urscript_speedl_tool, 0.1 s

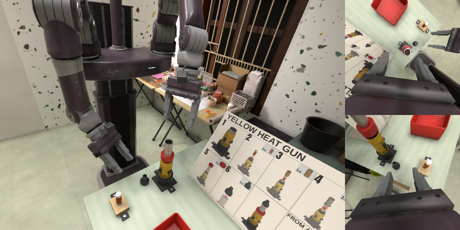R -122 465 415, 64 73 -25, -36 0 -93, 54. L 48 278 436, -6 97 -24, -91 5 40, 70. Base. Camera 1363, 5 52 85, 99 -10 0

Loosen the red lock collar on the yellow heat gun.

speedl(in_tool([0.002, 0.000, 0.004, 0.00, 0.00, 0.00]), a=5) # right
rq_move(109) # right
speedl(in_tool([-0.005, 0.057, 0.177, -0.14, -0.51, 0.37]), a=5) # left
rq_move(65) # left
set_base([0.000, 0.000, 0.00])
